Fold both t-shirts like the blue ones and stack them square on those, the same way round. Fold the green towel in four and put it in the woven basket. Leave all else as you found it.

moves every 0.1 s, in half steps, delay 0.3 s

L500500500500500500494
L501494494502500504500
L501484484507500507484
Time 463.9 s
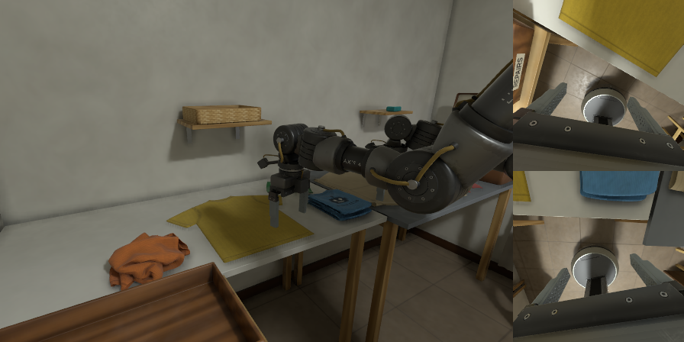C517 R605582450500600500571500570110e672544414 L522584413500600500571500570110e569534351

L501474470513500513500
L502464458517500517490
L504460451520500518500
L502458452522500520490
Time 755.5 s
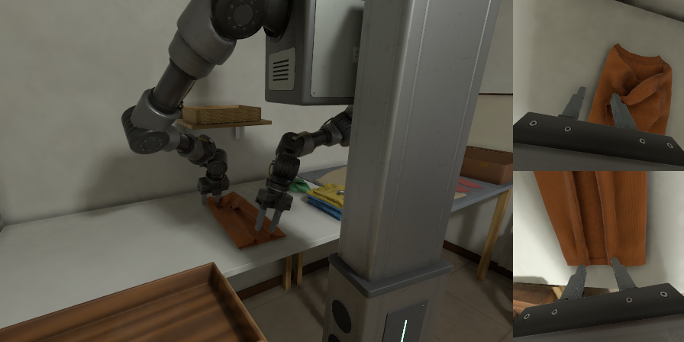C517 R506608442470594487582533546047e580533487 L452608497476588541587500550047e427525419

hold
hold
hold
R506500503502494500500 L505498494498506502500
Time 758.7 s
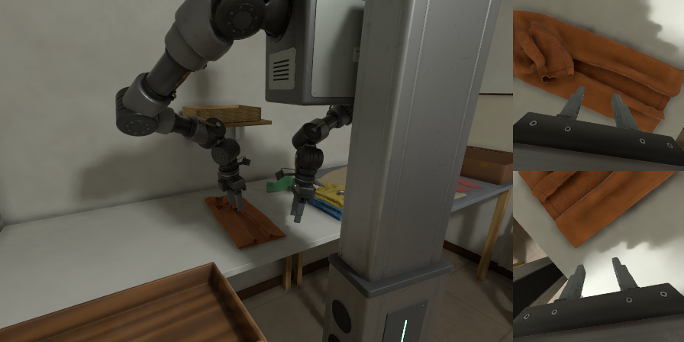C517 R534609461483598495488503599050e587517506 L482602472513597520554510417050e422515427

hold
L502500500
hold
hold
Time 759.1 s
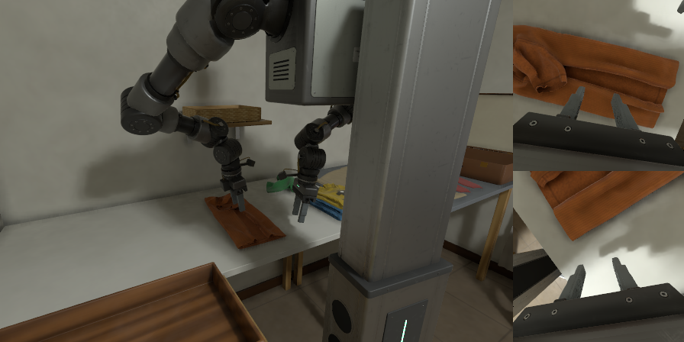C517 R536609462483598496481501598050e588516507 L483603472514598517547509412050e423514428

hold
B500500501
B500500510
B500500526
L498500498 B500500545
L496500496 B500500559
R496498496 B500500566
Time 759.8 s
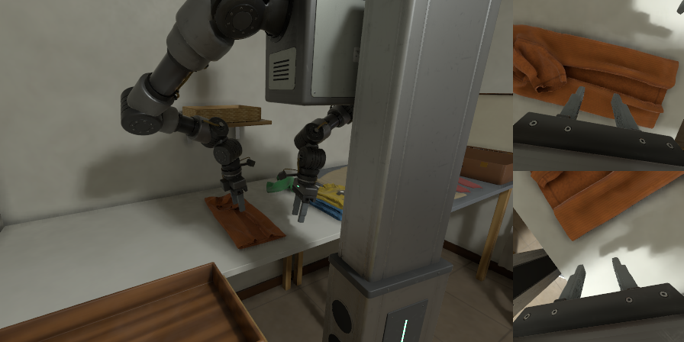C517 R535609462483598495479501598050e585516508 L482603470514598517548509413050e422515425

B500500566
B500500558
B500500544
B500500527
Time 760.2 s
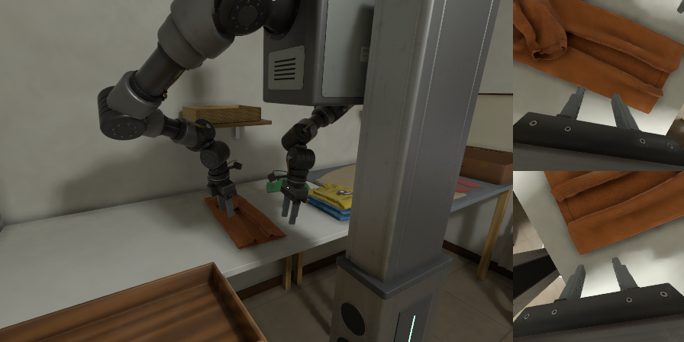C517 R523609456484598492463501593050e563516511 L470603456511598519562509422050e419514400

hold
R504502504 L502500504
hold
R502500500
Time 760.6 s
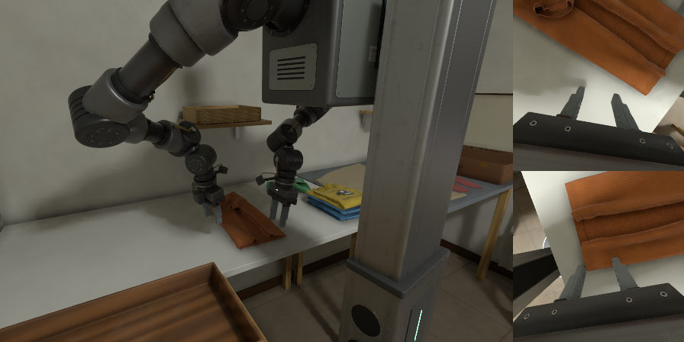C517 R516609452485598491453501588050e553516511 L463603446509597521571509430050e419515387

hold
hold
hold
hold
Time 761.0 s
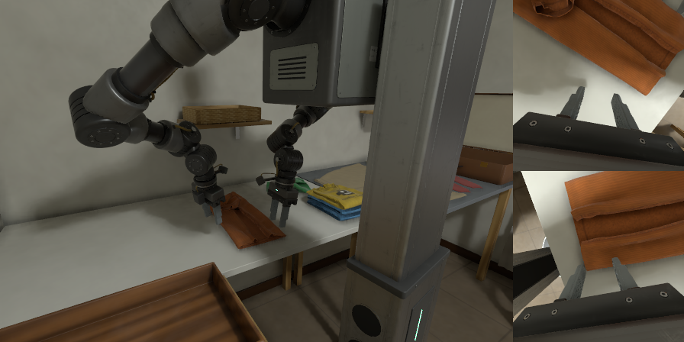C517 R517609453485598491453501588050e553516511 L464603447508598520570509430050e419515388

L514502497498504500500
L527506492498510500500
L545510486496516498500
L555512481494518499500
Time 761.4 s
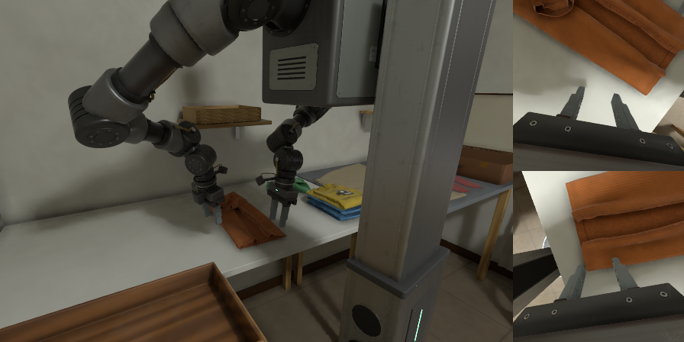C517 R517609453485598491453501588050e553516511 L464603447508598520570509429050e419515388

L561514481494520499500
L561514481494522499500
L560514479494522499500
L557514481494520499500
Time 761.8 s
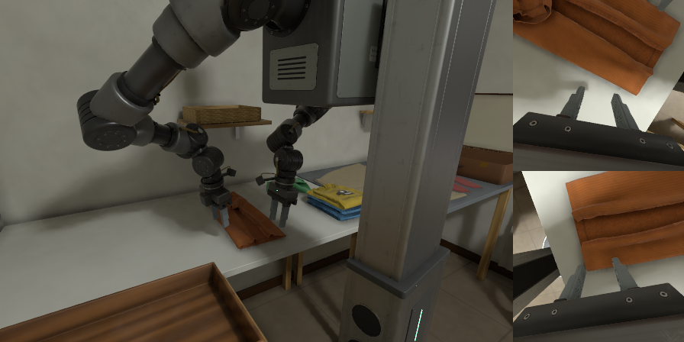C517 R517609452485598491453501588050e553516511 L473605444511598516562506422050e423518392

L547512484496516498500
L531508489496512498500
L516502495
hold
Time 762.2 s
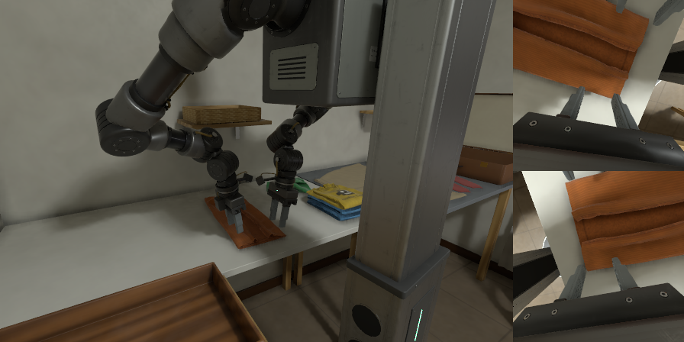C517 R517609453485598491453501588050e553516511 L485608440514598510550502413050e428522397

hold
L500500500
hold
R498504498 L500504498
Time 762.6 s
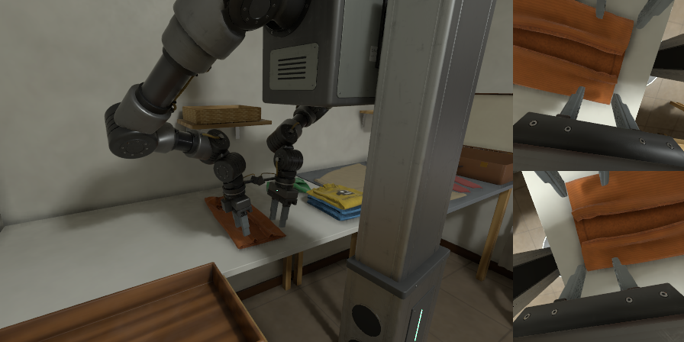C517 R517609453485598491453501588050e553516511 L488608439515598508546500411050e429523398

R496508496 L502510498
R494516495 L502520498
R492524495 L502526498
R492530497502502500500 L502530496
R496530496 L502530498
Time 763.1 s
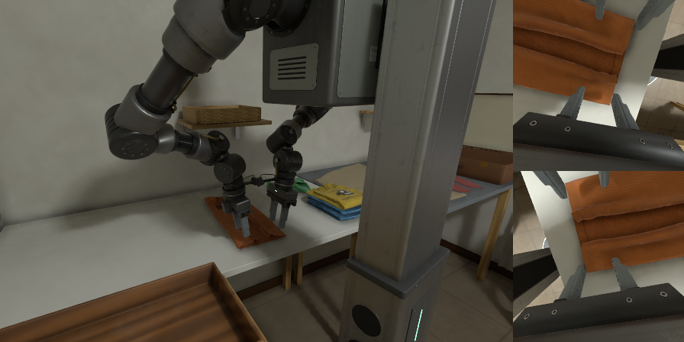C517 R516611452485598491453501588050e553517510 L489611439515598508547500411050e430524398

R498526498 L500528498
R500520498 L500520500e504504500
R498512500500500502494 L500514500500500500494e502500502
R498506502 L498506504
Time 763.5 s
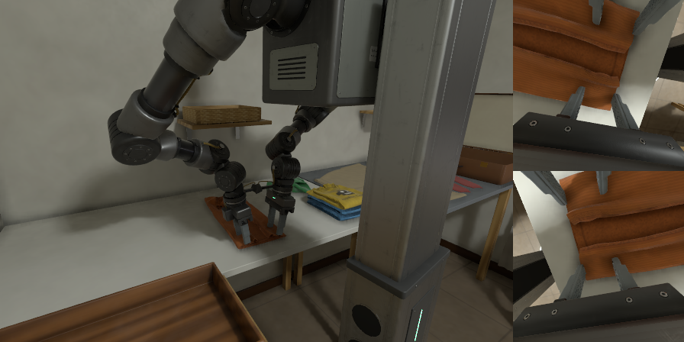C517 R515617451485599492454500589050e553520507 L489616438515598508546500411050e432526396

R499504506498500500490 L496506504500500500490
R499504506 L497504506
R497504508500500500492 L495504506500500500493
R497504508 L495506508
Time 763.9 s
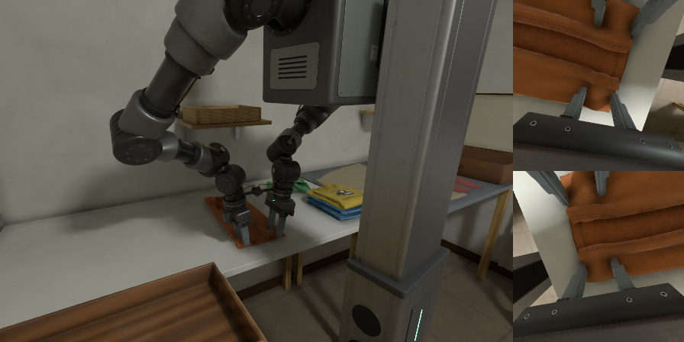C517 R514618451485598492454500589040e554521507 L489618439515598508546500411040e432526397

R497504508500500500495 L497506506500500500494
R497504508 L497504506
R497504508500500498495 L497504506502500500495
R497504508 L495506508
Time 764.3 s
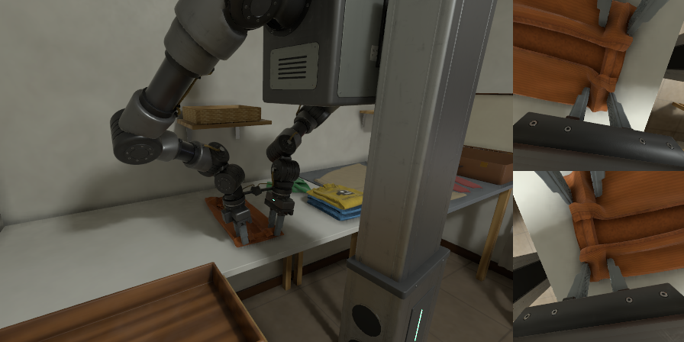C517 R514618453484598492454500589027e554520507 L488618440515598508546500411027e432526397

R497504508500500500494 L495506506500500500494
R497504508 L495504508
R497504508500500500494 L497506506500500502493
R497504508 L497506508
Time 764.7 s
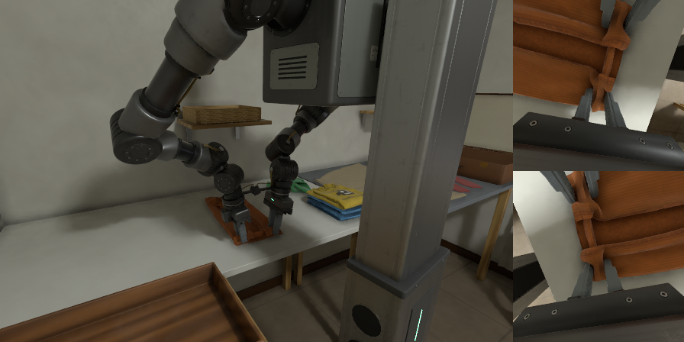C517 R513618454485598492453500588017e554520507 L487618441516598508546500411017e432526398

R497504506500500500496 L497506506500498500497
R497504508 L495506508
hold
R497504508 L495506506
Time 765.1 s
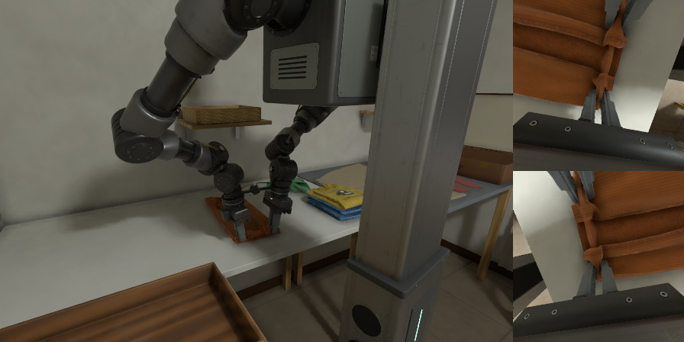C517 R513618455485598492453500588008e554520508 L487618442515598508546501411008e432526398

R499504508 L497506506
hold
hold
hold
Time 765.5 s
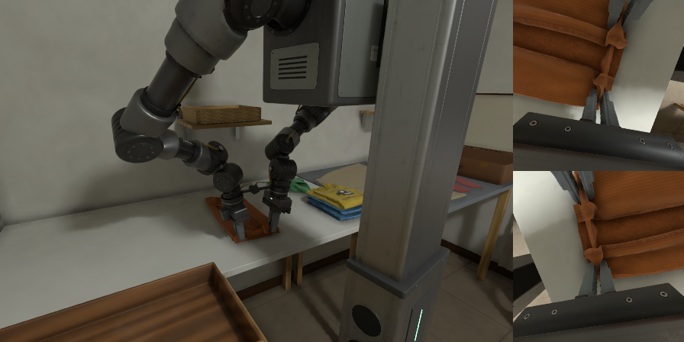C517 R512618456485598491453500588008e554519508 L486618443515598508547500412008e432525399

hold
R500496502 L500496500
R502488500 L500490498
L500490498
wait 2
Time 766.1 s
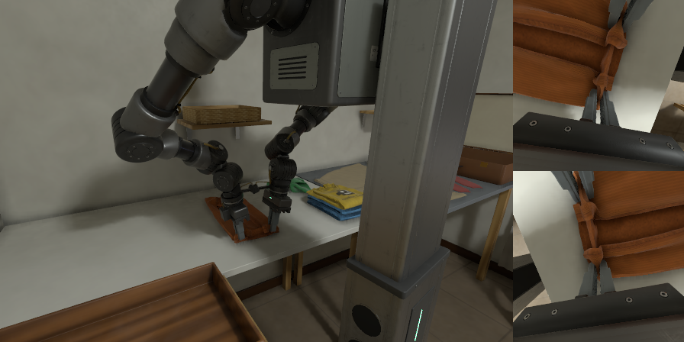C517 R512617456485598491453500588008e554519509 L486617443515598509547500412008e432525399

hold
hold
B496500501
B483500503
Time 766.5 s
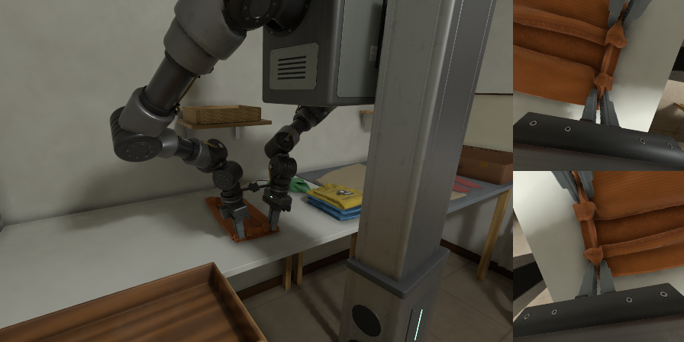C517 R512616456485598492453500588008e554519509 L486616443515598509547501412008e431525399

B467500507
R505496494 B455500509
R507494491 B452499511
B456500510
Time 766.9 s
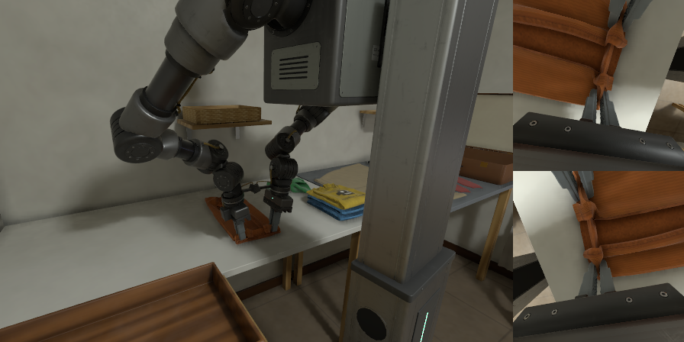C517 R515617451485598491453501588008e557519503 L489617438516598508547500412008e435525393

B468500506
B485500502
hold
hold
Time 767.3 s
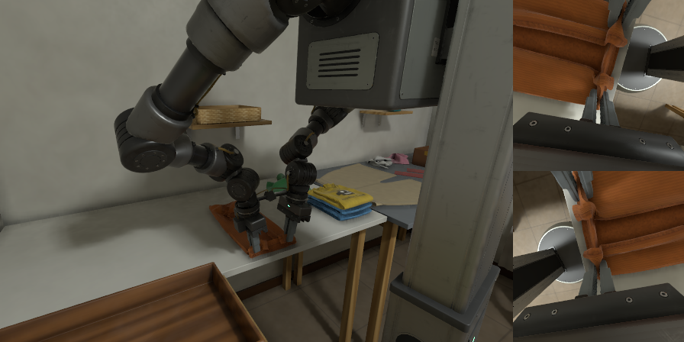C517 R526615434485598492451500587008e566519490 L500615420515598510550501413008e446525376

hold
hold
hold
hold
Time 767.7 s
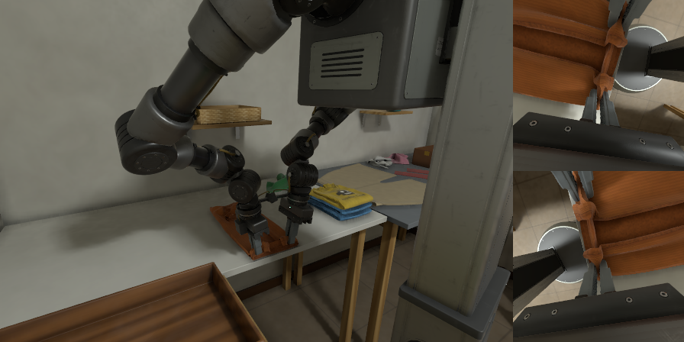C517 R525616435485598491450501587008e566519489 L500616421515598509550500413008e447525375

hold
hold
hold
hold
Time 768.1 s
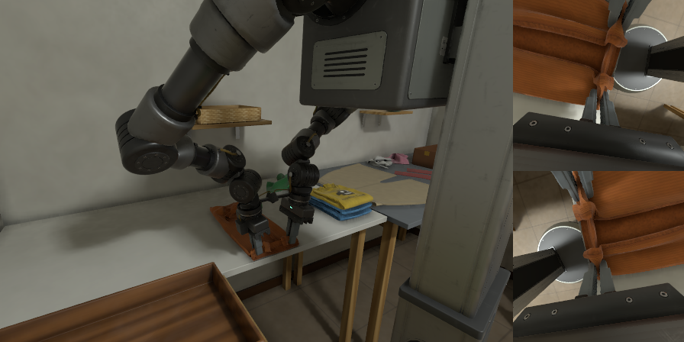C517 R526616435485598491450500587008e566519489 L500616421515598509550500413008e447525375

R497478506504500502500 L497478506504500504500
R491458515508500503500 L491458515506500505500
R486448521510500505500 L486448521508500505500
R486450523510500503500 L486450523508500505500
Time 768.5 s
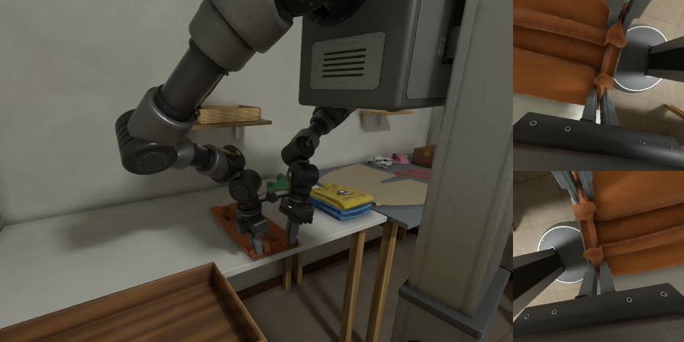C517 R526615435485598492450499587008e565518490 L500615421514598510550502413008e446524375

R482448530510500503500 L482450530509500507500
R483452532510500503500 L481450534509500507500
R479454538510502505500e479460514 L479454538509500507500
R476458542510502505500 L478456542509500507500
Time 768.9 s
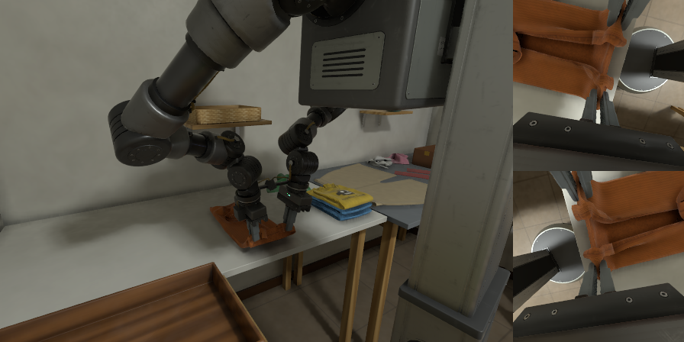C517 R523604440482598499450492586008e562512493 L497604426510598516549509414008e443520377

R474460546510500503500 L474462546509500507500
R472464547510500503500 L472464549507498507500
R472470551512500503500 L470468549507498507500
R470474553512500503500 L470472553508500505500
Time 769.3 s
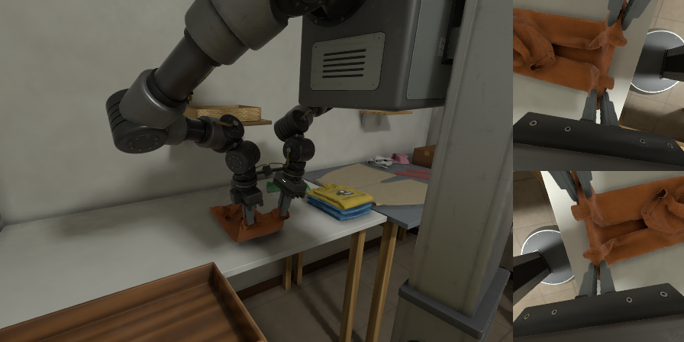C517 R518595448479598506451484586008e559504496 L492595434505597522549517414008e441515381

R469478555510500503500 L469478555509500507500e491476517
R467482555510502505500 L469484555509500507500e496478518
R467490557510502505500 L467490557509500507500
R469494557510500505500 L469494557509500507500
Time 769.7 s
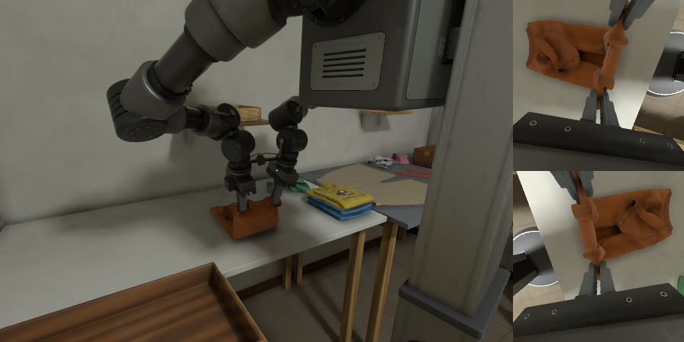C517 R512589459476596513452477584008e558498498 L486589445501596527548524416008e440510386

R469498557510500505500e501484508 L467498557511500507500
R469504555510500505500e496486504 L469504555511500507500
R467510555510500505500 L466510553509500507500
R468514553510500503500 L468514553508500505500
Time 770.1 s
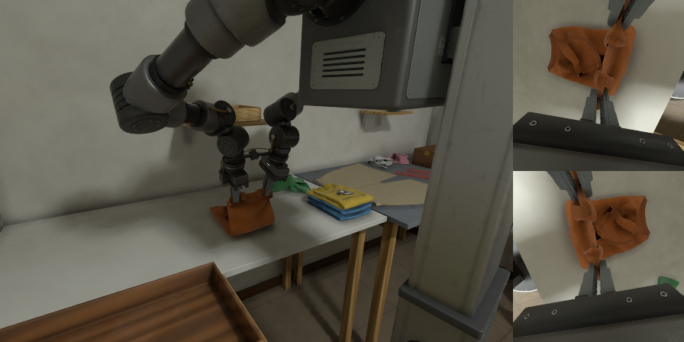C517 R505588471473594520453469583007e558495500 L480588457496594533547531417008e441508389

R472520551 L470520551506500503500
R472524549 L474524548
R474528546502500502500 L474530544
R476532544 L476532542
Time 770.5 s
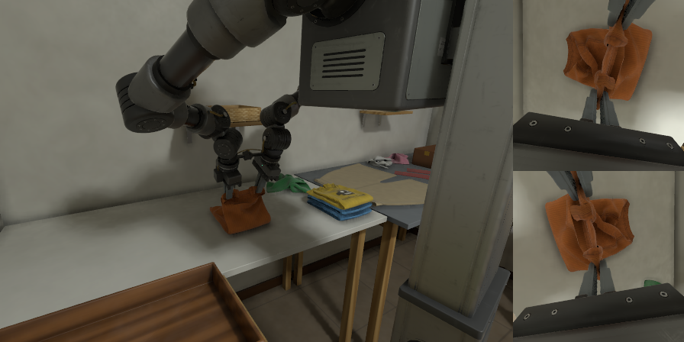C517 R499591481472592526454463581007e558494500 L473591468493592538546537419008e443508392

R477536538 L477538538
R479540534 L481540536
R482544530e490520481 L482544530
R486546527 L484544525
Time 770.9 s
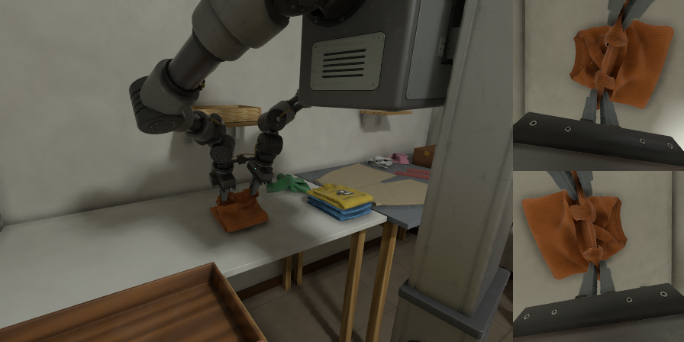C517 R493598491471592527454462581007e558497498 L468598476493592538546537419008e448510397

R486546521 L488546521
R490544519 L491544517
R495528510 L493528511
L496510504
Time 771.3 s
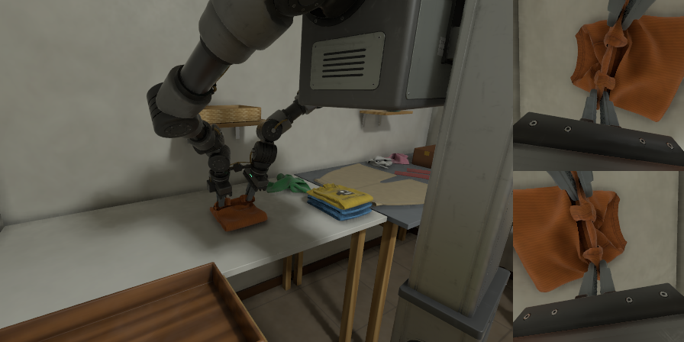C517 R490607496471592527454462580007e556503494 L464607482493592538545537419008e455513402

hold
hold
R500500500
hold
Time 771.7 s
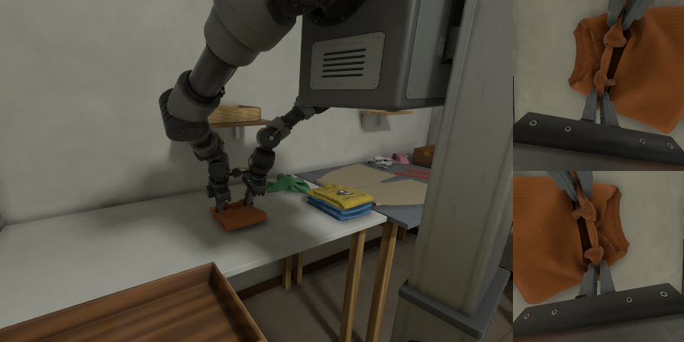C517 R489611498471592527454462580007e555505492 L464611484493592538546537419008e458515404

hold
R500504500 L500504500
R500506500500500500511 L500506502500500500511
R498502504 L498504504
R495498508500500500519 L495498508500500500521
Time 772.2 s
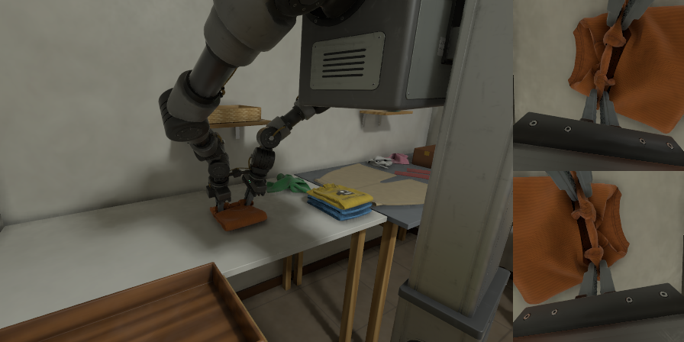C517 R489611498471592527454462580007e555505491 L464611483492592538546537419008e458515404

R493494511 L493494511
R493494511500500500510 L495494512500500500511
R493494511 L495494510
R495494510500500500511 L495494510500500500510
